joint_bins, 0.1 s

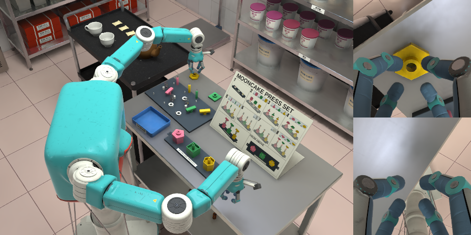R joints 84 45 -71 77 -88 90 27, 547 -205 103, -1 0 -100, -93 -36 1, 27, tips 0 -20 123, 20 0 123, 0 20 123, -20 0 123. L joints 72 80 -88 52 -69 76 -56, 474 648 53, 0 -1 -100, 77 -64 1, 33, tips 0 23 123, 23 0 123, 0 -23 123, -23 0 123. Torso joints 424. Base. Camera 319 -1009 1339, 2 71 -71, 100 -4 -1

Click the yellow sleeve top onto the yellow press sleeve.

128 128 128 128 128 128 128 54 128 128 128 128 128 128 128 128 128 128 128 128 124 128 128 130 129 124 128 66 128 128 128 128 128 128 128 128 128 128 128 128 128 128 128 128
